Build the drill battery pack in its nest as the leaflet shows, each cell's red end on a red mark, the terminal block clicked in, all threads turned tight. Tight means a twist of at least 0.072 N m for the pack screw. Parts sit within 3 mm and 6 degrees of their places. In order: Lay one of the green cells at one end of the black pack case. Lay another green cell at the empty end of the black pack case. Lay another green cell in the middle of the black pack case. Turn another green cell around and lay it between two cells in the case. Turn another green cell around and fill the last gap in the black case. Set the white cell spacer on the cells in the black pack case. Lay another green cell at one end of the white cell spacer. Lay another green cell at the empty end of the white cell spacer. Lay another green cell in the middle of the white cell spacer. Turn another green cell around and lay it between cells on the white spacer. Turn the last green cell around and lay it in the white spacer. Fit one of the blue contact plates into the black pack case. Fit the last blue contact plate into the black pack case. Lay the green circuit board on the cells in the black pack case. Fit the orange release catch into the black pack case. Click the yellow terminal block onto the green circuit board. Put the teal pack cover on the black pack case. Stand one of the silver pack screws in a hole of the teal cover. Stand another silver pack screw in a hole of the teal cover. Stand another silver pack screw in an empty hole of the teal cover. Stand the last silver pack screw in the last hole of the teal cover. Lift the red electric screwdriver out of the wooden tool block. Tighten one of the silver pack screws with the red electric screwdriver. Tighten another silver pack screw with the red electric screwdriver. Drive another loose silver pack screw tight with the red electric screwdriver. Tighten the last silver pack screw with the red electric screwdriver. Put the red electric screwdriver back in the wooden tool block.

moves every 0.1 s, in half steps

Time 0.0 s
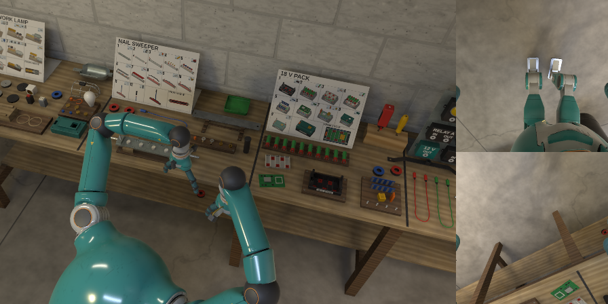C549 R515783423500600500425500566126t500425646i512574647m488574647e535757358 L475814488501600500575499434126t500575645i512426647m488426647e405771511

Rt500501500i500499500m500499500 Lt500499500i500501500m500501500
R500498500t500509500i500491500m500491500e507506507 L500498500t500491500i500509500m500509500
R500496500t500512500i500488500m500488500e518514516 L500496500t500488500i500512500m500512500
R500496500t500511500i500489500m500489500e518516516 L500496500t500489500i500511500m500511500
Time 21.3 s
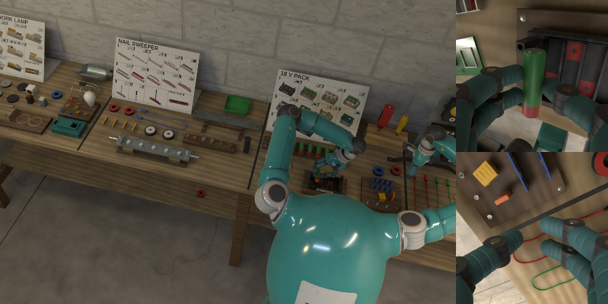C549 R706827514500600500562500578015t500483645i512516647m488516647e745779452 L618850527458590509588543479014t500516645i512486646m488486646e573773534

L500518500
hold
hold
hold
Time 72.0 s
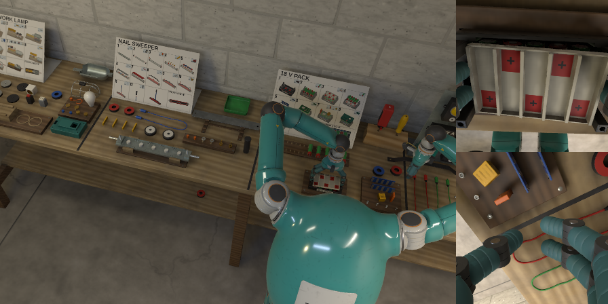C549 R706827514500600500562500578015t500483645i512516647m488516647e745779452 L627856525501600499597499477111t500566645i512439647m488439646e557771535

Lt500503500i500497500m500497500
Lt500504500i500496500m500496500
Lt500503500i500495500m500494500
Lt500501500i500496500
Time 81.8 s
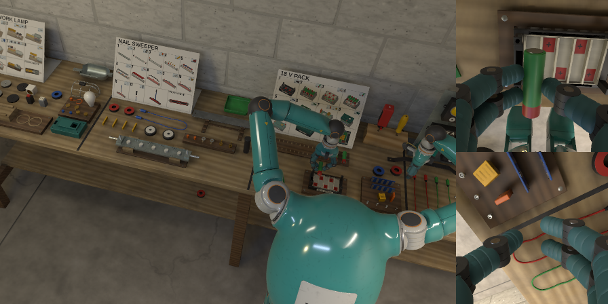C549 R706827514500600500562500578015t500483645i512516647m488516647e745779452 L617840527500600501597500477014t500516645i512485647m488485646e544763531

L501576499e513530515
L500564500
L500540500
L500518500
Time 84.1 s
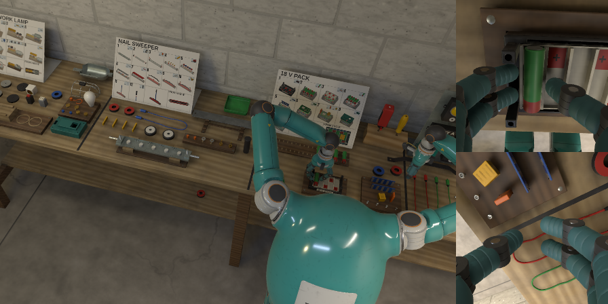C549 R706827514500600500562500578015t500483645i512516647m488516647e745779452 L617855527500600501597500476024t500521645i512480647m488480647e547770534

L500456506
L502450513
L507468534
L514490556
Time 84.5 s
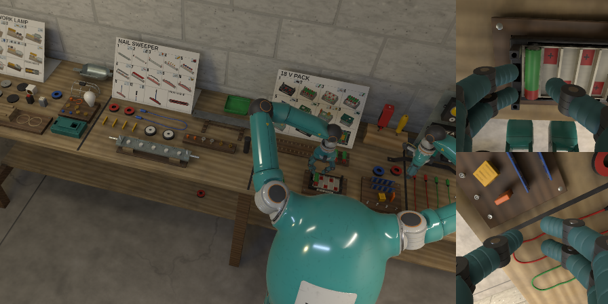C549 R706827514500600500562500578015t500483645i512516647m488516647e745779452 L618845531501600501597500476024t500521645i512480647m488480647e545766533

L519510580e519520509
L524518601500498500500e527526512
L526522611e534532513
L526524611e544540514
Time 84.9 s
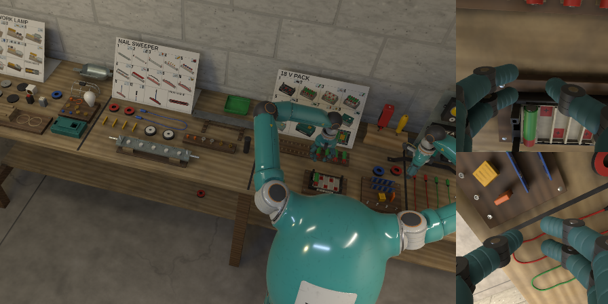C549 R706828514500600500562500578015t500483645i512516647m488516647e745779452 L622849551500600500597500477024t500521645i512480647m488480647e551772536

L524518604500500500500e550536511
L521518590
L515514563
L510506539501498499500
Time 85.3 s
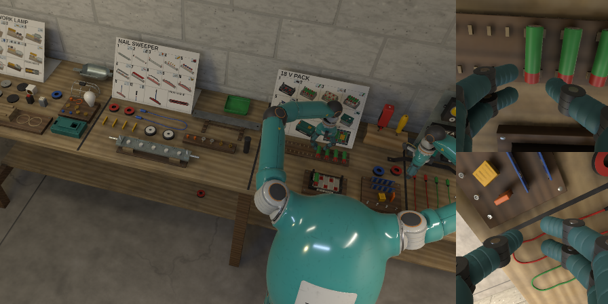C549 R706827514500600500562500578015t500483645i512516647m488516647e745779452 L626852570500600499597500477024t500521645i512480647m488480647e561780537

L505502518
hold
hold
hold
L500510500
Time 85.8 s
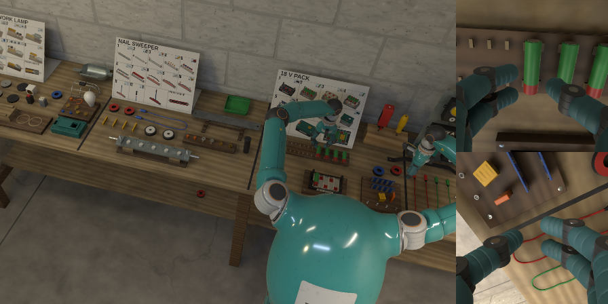C549 R706827514500600500562500578015t500483645i512516647m488516647e745779452 L627852573500600500597500477024t500521645i512480647m488480647e562781537

L500520500
L500532497
L501538499
L501534499
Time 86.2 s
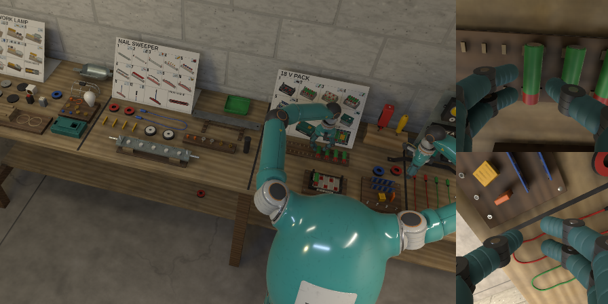C549 R706827514500600500562500578015t500483645i512516647m488516647e745779452 L627857572500600500597500478024t500521645i512480647m488480647e563784538

L500526500
L500514500
L500506500
hold
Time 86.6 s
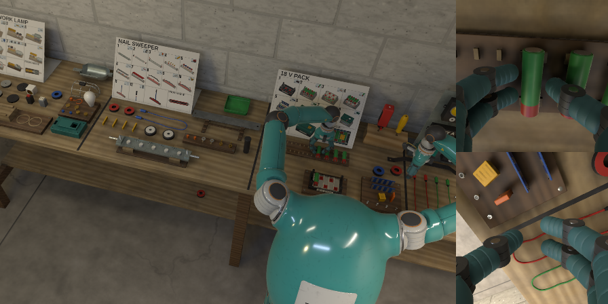C549 R706827514500600500562500578015t500483645i512516647m488516647e745779452 L627862572500600500597500477024t500521645i512480647m488480647e563786538

Lt500497500i500504500m500504500
Lt500496500i500505500m500505500
Li500505500m500505500
Lt500496500i500505500m500505500
Lt500496500i500505500m500505500
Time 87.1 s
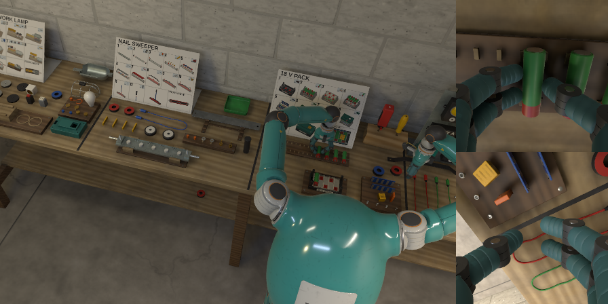C549 R706827514500600500562500578015t500483645i512516647m488516647e745779452 L627862572500600500597500477016t500518645i512484647m488484647e563786538

Lt500499500i500501500m500501500
Lt500497498i500503498m500503498
L500502500t500494497i500505497m500505497
Li500505498m500505498
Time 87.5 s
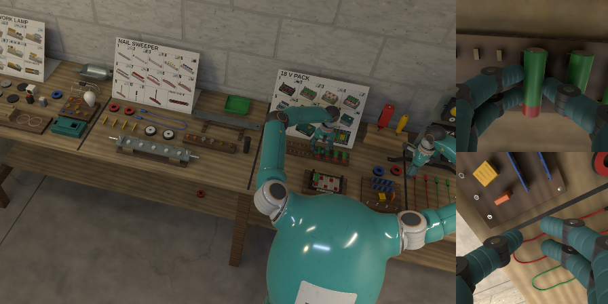C549 R706827514500600500562500578015t500483645i512516647m488516647e745779452 L627862572500600500597500478014t500517645i512486646m488486646e563786538

Lt500493498
hold
Lt500494498
hold
L500498500
L500488497
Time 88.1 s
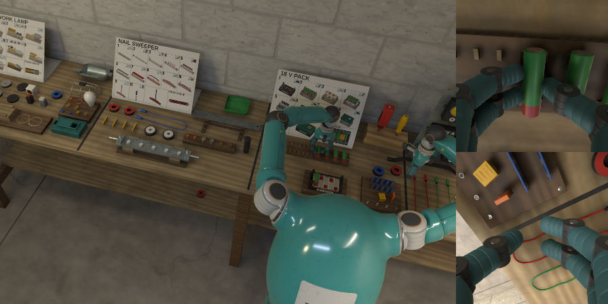C549 R706827514500600500562500578015t500483645i512516647m488516647e745779452 L627862572500600500597500477014t500516645i512486647m488486646e563786538

L502476491
L507466471
L512464449
L516464420
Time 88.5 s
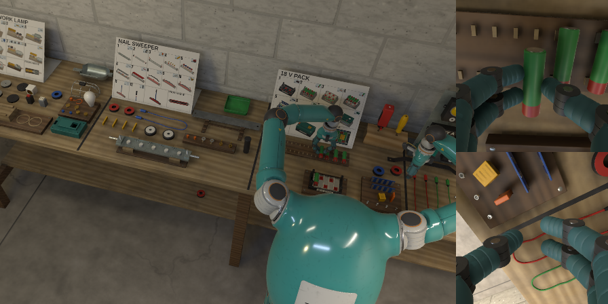C549 R706827514500600500562500578015t500483645i512516647m488516647e745779452 L628856566500600500597499477014t500516645i512486647m488486646e561781538

L521464400e495456490
L525466390e504452487
L525468390
L522468393
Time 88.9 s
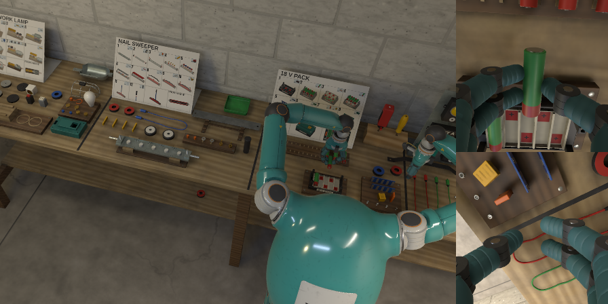C549 R706827514500600500562500578015t500483645i512516647m488516647e745779452 L634849543501600500597499477014t500516645i512486647m488486646e561771535

L520470404501500501500
L516486420
L514500437
L510520457
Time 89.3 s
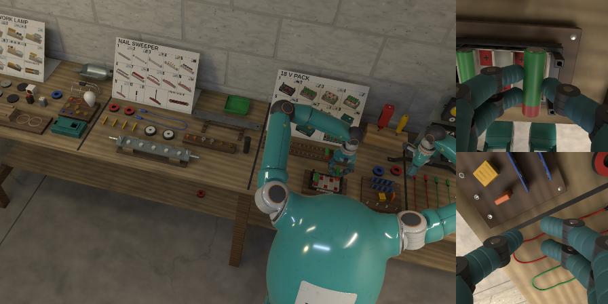C549 R706827514500600500562500578015t500483645i512516647m488516647e745779452 L638845525500600501597500478014t500516645i512486647m488486646e566766533

L506536476
L502540489
L501532496
L499518499
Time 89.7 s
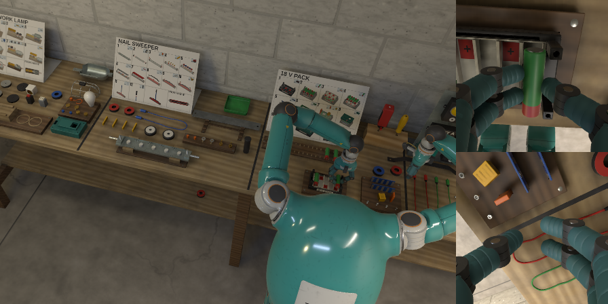C549 R706827514500600500562500578015t500483645i512516647m488516647e745779452 L638853522500600501597500477014t500516645i512486647m488486646e569770534

hold
hold
hold
L499504501
L497508503500498500500
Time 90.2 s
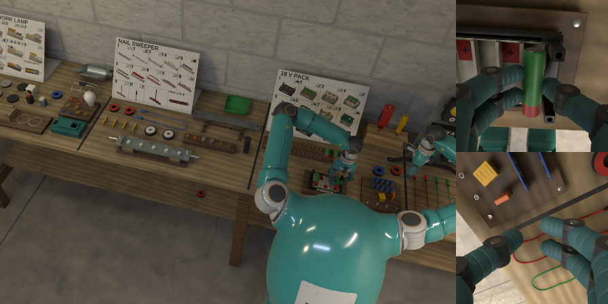C549 R706827514500600500562500578015t500483645i512516647m488516647e745779452 L638854522500600501597500477014t500516645i512486647m488486646e569771534

L499508501
L500506500500498500500t500496499i500504499m500504499
Lt500499500i500501500m500501500
Lt500501500i500499500m500499500
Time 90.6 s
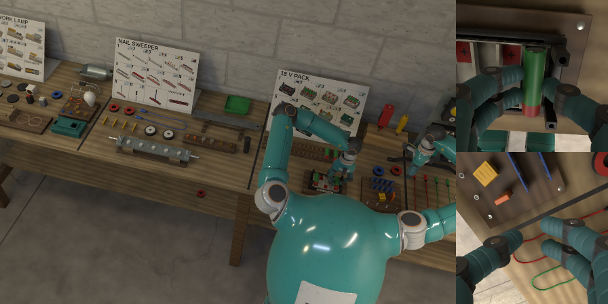C549 R706827514500600500562500578015t500483645i512516647m488516647e745779452 L638855522500600501598500479014t500517645i512486647m488485647e569771534

Lt500502500i500498500m500498500
Lt500503500i500496500m500496500
Li500495500m500496500
Lt500502500m500496500
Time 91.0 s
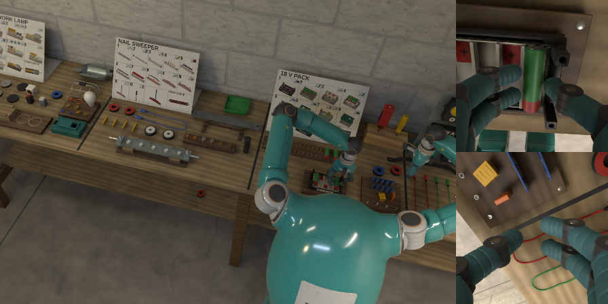C549 R706827514500600500562500578015t500483645i512516647m488516647e745779452 L638855522500600501598500479020t500520646i512482647m488482647e569771534

Lm500498500
Lt500501500
hold
hold
L500486500e498486496
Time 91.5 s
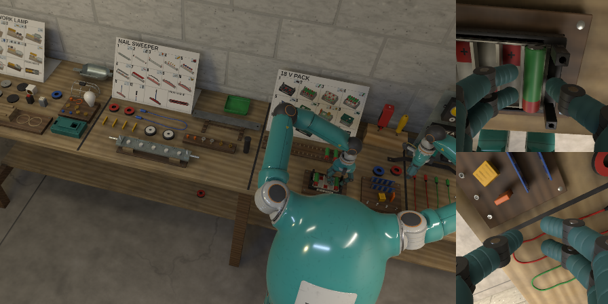C549 R706827514500600500562500578015t500483645i512516647m488516647e745779452 L638855522500600501598500479024t500521646i512480647m488480647e569771534

L500472503
L500462511
L499458521
L497470541
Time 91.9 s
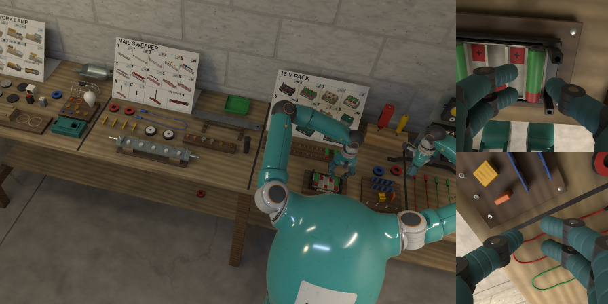C549 R706827514500600500562500578015t500483645i512516647m488516647e745779452 L638847526500600501598500479024t500521646i512480647m488480647e567767533

L498486561
L499504584500502500500
L500514600499502499500
L498522612e505534510
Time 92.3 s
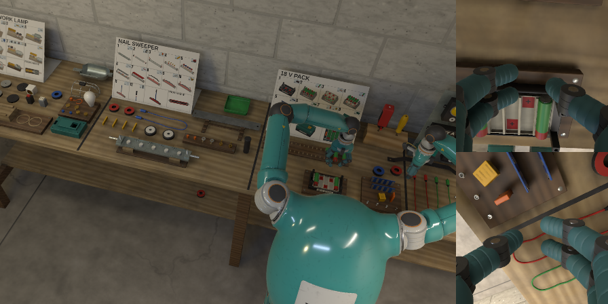C549 R706827514500600500562500578015t500483645i512516647m488516647e745779452 L638847542500600500598500478024t500521646i512480647m488480647e565772535

L498522618e517534508
L499520608500502500500
L498520591
L500512568
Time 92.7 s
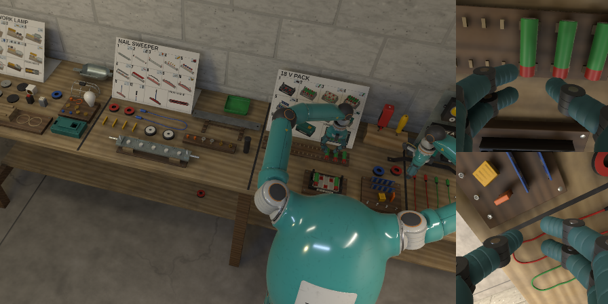C549 R706827514500600500562500578015t500483645i512516647m488516647e745779452 L637852567500600499597500477024t500521646i512480647m488480647e569780536

L500508541
L499504518
hold
hold
L500508500
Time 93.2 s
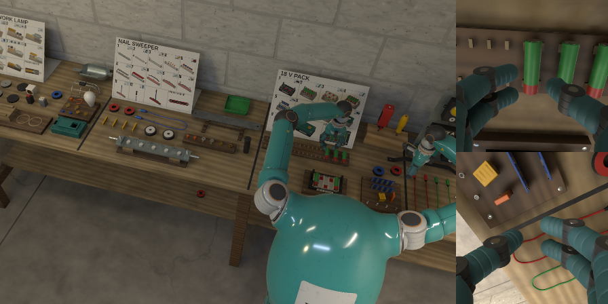C549 R706827514500600500562500578015t500483645i512516647m488516647e745779452 L637853570500600499597500477024t500521646i512480647m488480647e571782536

L500518500
L500532500500502500500
L500540500
L500536500
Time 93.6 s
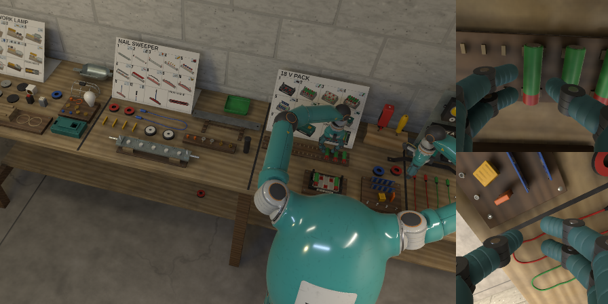C549 R706827514500600500562500578015t500483645i512516647m488516647e745779452 L637859570500600499597500476024t500521646i512480647m488480647e572785537

L500524500
L501514499
L501506499
L500502500
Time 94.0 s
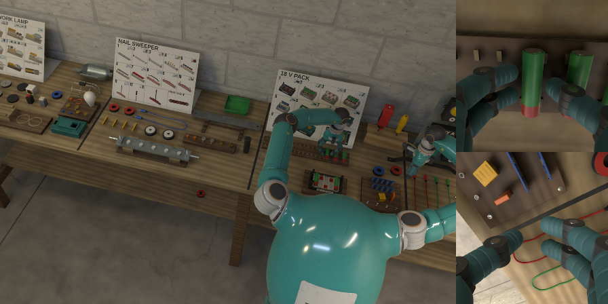C549 R706827514500600500562500578015t500483645i512516647m488516647e745779452 L637862570500600499597500476024t500521646i512480647m488480647e572787537

Lt500496500i500505500m500505500
Lt500495500
Lt500495500i500505500m500505500
Lt500495500i500506500m500505500
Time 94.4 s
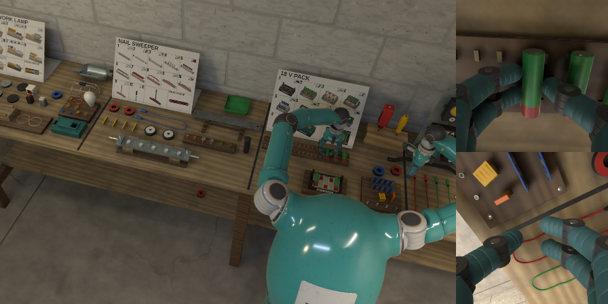C549 R706827514500600500562500578015t500483645i512516647m488516647e745779452 L637862570500600499597500476016t500517646i512484647m488484647e572787537

Lt500500499i500506500m500501500
Lt500497499i500503499m500503499
Lt500493497i500504498m500505498
Lt500492497
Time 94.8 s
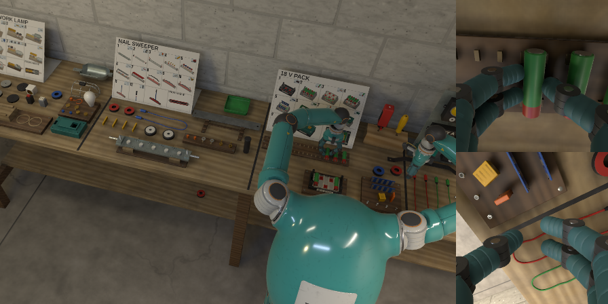C549 R706827514500600500562500578015t500483645i512516647m488516647e745779452 L637862570500600499597500476014t500517646i512486647m488485647e572787537

Lt500492497i500505498m500505498
hold
hold
L500488500
